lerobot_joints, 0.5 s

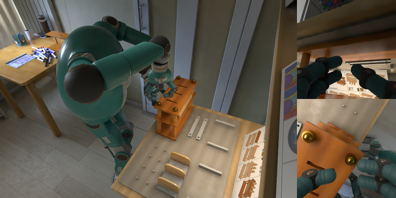R joints 122 92 -99 131 -66 82 53, 322 -262 226, 1 2 -100, -99 -11 -1, 26, tips 0 -22 130, 12 21 130, -12 21 131. L joints 67 25 -76 124 -162 69 151, 345 -149 66, 47 -63 -61, 80 60 0, 12, tips 0 15 145, 12 -14 147, -12 -14 147. Torso joints 483. Base. Camera 323 -867 753, -6 75 -66, 100 4 -5
{"right_j1.pos": 122.5, "right_j2.pos": 91.9, "right_j3.pos": -98.6, "right_j4.pos": 130.8, "right_j5.pos": -66.0, "right_j6.pos": 81.6, "right_j7.pos": 52.6, "right_grip.pos": 20, "right_thumb_x.pos": 0.0, "right_thumb_y.pos": -21.7, "right_thumb_z.pos": 129.5, "right_index_x.pos": 11.5, "right_index_y.pos": 21.2, "right_index_z.pos": 130.5, "right_middle_x.pos": -11.5, "right_middle_y.pos": 21.0, "right_middle_z.pos": 130.7, "left_j1.pos": 66.6, "left_j2.pos": 24.8, "left_j3.pos": -76.4, "left_j4.pos": 124.3, "left_j5.pos": -162.3, "left_j6.pos": 68.8, "left_j7.pos": 151.3, "left_grip.pos": 10, "left_thumb_x.pos": 0.0, "left_thumb_y.pos": 15.1, "left_thumb_z.pos": 145.3, "left_index_x.pos": 11.5, "left_index_y.pos": -14.2, "left_index_z.pos": 146.9, "left_middle_x.pos": -11.5, "left_middle_y.pos": -13.9, "left_middle_z.pos": 146.8, "t1.pos": 483.2, "forward.pos": 0.0, "left.pos": 0.0, "turn_left.pos": 0.0}

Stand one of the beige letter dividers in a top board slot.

{"right_j1.pos": 122.5, "right_j2.pos": 91.8, "right_j3.pos": -97.8, "right_j4.pos": 130.5, "right_j5.pos": -65.5, "right_j6.pos": 82.5, "right_j7.pos": 47.7, "right_grip.pos": 20, "right_thumb_x.pos": 0.0, "right_thumb_y.pos": -21.7, "right_thumb_z.pos": 129.6, "right_index_x.pos": 11.5, "right_index_y.pos": 21.5, "right_index_z.pos": 130.6, "right_middle_x.pos": -11.5, "right_middle_y.pos": 21.4, "right_middle_z.pos": 130.9, "left_j1.pos": 66.7, "left_j2.pos": 24.8, "left_j3.pos": -76.3, "left_j4.pos": 124.3, "left_j5.pos": -162.3, "left_j6.pos": 68.7, "left_j7.pos": 151.3, "left_grip.pos": 10, "left_thumb_x.pos": 0.0, "left_thumb_y.pos": 15.0, "left_thumb_z.pos": 145.1, "left_index_x.pos": 11.5, "left_index_y.pos": -14.4, "left_index_z.pos": 146.8, "left_middle_x.pos": -11.5, "left_middle_y.pos": -14.2, "left_middle_z.pos": 146.9, "t1.pos": 483.1, "forward.pos": -0.1, "left.pos": 0.0, "turn_left.pos": 0.0}
